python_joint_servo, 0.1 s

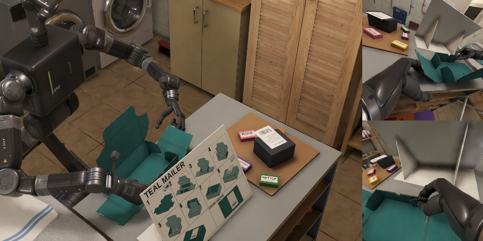R joints 40 44 -38 91 69 -43 43, 573 -175 911, 6 72 -69, 100 -8 1, 1, tips 15 39 122, 23 55 124, 6 55 124, -10 43 56, -22 42 51. L joints 22 48 -30 104 87 -39 31, 467 136 904, -9 -85 -52, -100 10 1, 72, tips 15 -3 125, 23 -90 125, 6 -91 126, -10 -40 66, -21 -39 60. Torso joints 303. Base. Camera 1258 -1154 2279, -37 66 -66, 88 48 -1
right.servo_j([0.693, 0.769, -0.669, 1.586, 1.208, -0.753, 0.747])
right.gripper.move(0.001)
right.move_thumb(0.015, 0.039, 0.122)
right.move_index(0.023, 0.055, 0.124)
right.move_middle(0.006, 0.055, 0.124)
right.move_ring(-0.010, 0.043, 0.056)
right.move_little(-0.022, 0.042, 0.051)
left.servo_j([0.382, 0.838, -0.524, 1.819, 1.517, -0.676, 0.533])
left.gripper.move(0.072)
left.move_thumb(0.015, -0.003, 0.125)
left.move_index(0.023, -0.090, 0.125)
left.move_middle(0.006, -0.091, 0.126)
left.move_ring(-0.010, -0.040, 0.066)
left.move_little(-0.021, -0.039, 0.060)
torso.move(0.303)
base.move(0.000, 0.000, 0.000)

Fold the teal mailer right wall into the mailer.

right.servo_j([0.689, 0.764, -0.676, 1.582, 1.202, -0.754, 0.747])
right.gripper.move(0.000)
right.move_thumb(0.014, 0.056, 0.115)
right.move_index(0.021, 0.044, 0.120)
right.move_middle(0.006, 0.042, 0.118)
right.move_ring(-0.010, 0.044, 0.056)
right.move_little(-0.021, 0.041, 0.051)
left.servo_j([0.337, 0.784, -0.530, 1.853, 1.504, -0.557, 0.463])
left.gripper.move(0.073)
left.move_index(0.023, -0.091, 0.125)
left.move_middle(0.007, -0.091, 0.125)
